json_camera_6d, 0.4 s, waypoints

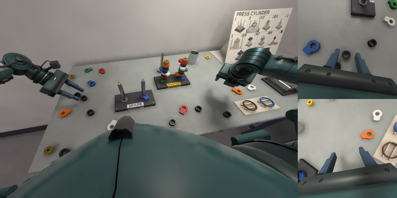R 381 -87 494, 34 13 93, 80 48 -36, 67. L -347 -25 492, 57 47 67, 3 81 -59, 46. Base. Head -11 53. Camera 425, 0 -60 -80
{"right": {"position": [0.381, -0.087, 0.494], "rotation": [0.491, -0.869, -0.062, 0.802, 0.479, -0.357], "gripper": 0.067}, "left": {"position": [-0.347, -0.025, 0.492], "rotation": [0.818, -0.361, -0.447, 0.033, 0.807, -0.589], "gripper": 0.046}, "base": [0.000, 0.000, 0.000], "head": [-0.199, 0.932]}

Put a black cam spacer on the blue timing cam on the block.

{"right": {"position": [0.494, -0.063, 0.522], "rotation": [0.629, -0.764, -0.146, 0.642, 0.615, -0.457], "gripper": 0.067}, "left": {"position": [-0.347, -0.025, 0.492], "rotation": [0.819, -0.360, -0.447, 0.033, 0.807, -0.590], "gripper": 0.046}, "base": [0.000, 0.000, 0.000], "head": [-0.201, 0.929]}
